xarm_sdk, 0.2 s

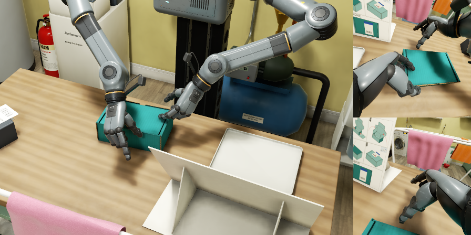R 687 36 87, 2 46 -89, 100 2 3, 66, tips 17 -11 122, 28 99 126, 6 44 74, -13 40 66. L 490 68 95, -11 -75 -65, -90 -20 38, 32, tips 17 -13 124, 26 -79 125, 6 -44 75, -13 -41 67. Base. Camera 1551 480 1001, -73 -26 -64, -36 93 3
right.set_servo_cartesian([686.5, 36.2, 87.0, 178.0, -27.6, 91.8])
right.set_gripper_position(584)
right.move_thumb(16.8, -10.8, 122.2)
right.move_index(28.4, 99.5, 125.5)
right.move_middle(5.6, 43.7, 74.5)
right.move_ring(-13.1, 40.4, 66.3)
left.set_servo_cartesian([490.4, 68.3, 95.0, 149.9, -41.0, -56.8])
left.set_gripper_position(281)
left.move_thumb(16.7, -13.0, 123.7)
left.move_index(26.5, -78.9, 125.0)
left.move_middle(5.6, -43.5, 74.8)
left.move_ring(-13.1, -40.5, 66.5)
base.move(0.0, 0.0, 0.0)

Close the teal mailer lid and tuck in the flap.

right.set_servo_cartesian([683.6, -8.0, 108.7, 178.5, -31.5, 91.2])
right.set_gripper_position(513)
right.move_thumb(16.8, -3.2, 124.3)
right.move_index(28.4, 97.4, 125.9)
right.move_middle(5.6, 43.8, 74.2)
right.move_ring(-13.4, 40.7, 66.1)
left.set_servo_cartesian([490.2, 68.7, 95.3, 149.3, -40.5, -56.3])
left.set_gripper_position(297)
left.move_thumb(16.9, -13.4, 123.4)
left.move_index(26.4, -82.8, 125.3)
left.move_middle(5.6, -43.6, 74.6)
left.move_ring(-13.4, -40.4, 66.4)
